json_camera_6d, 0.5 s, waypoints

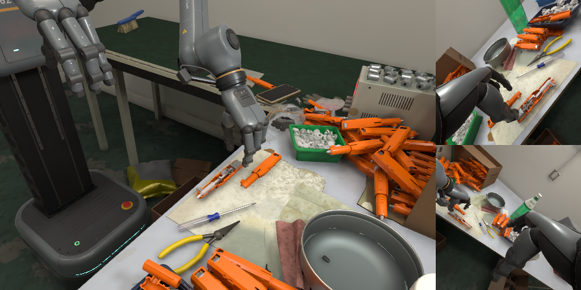R -204 -108 417, -2 82 57, 82 35 -46, 96, tips 17 -13 122, 29 106 124, 6 107 125, -18 107 121. L 47 15 632, -2 81 58, -60 -48 64, 28, tips 17 -16 124, 26 -77 125, 6 -44 75, -13 -40 67. Camera 1192, 2 -82 -57
{"right": {"position": [-0.204, -0.108, 0.417], "rotation": [0.578, -0.460, 0.675, 0.816, 0.345, -0.464], "gripper": 0.096, "thumb": [0.017, -0.013, 0.122], "index": [0.029, 0.106, 0.124], "middle": [0.006, 0.107, 0.125], "ring": [-0.018, 0.107, 0.121]}, "left": {"position": [0.047, 0.015, 0.632], "rotation": [-0.798, 0.334, -0.502, -0.602, -0.476, 0.641], "gripper": 0.028, "thumb": [0.017, -0.016, 0.124], "index": [0.026, -0.077, 0.125], "middle": [0.006, -0.044, 0.075], "ring": [-0.013, -0.040, 0.067]}}

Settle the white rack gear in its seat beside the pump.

{"right": {"position": [-0.204, -0.108, 0.417], "rotation": [0.578, -0.460, 0.675, 0.816, 0.345, -0.464], "gripper": 0.096, "thumb": [0.017, -0.013, 0.122], "index": [0.029, 0.106, 0.124], "middle": [0.006, 0.107, 0.125], "ring": [-0.018, 0.107, 0.121]}, "left": {"position": [0.036, 0.017, 0.628], "rotation": [-0.665, 0.422, -0.616, -0.746, -0.420, 0.517], "gripper": 0.009, "thumb": [0.017, -0.026, 0.123], "index": [0.025, -0.062, 0.124], "middle": [0.006, -0.043, 0.074], "ring": [-0.013, -0.041, 0.066]}}
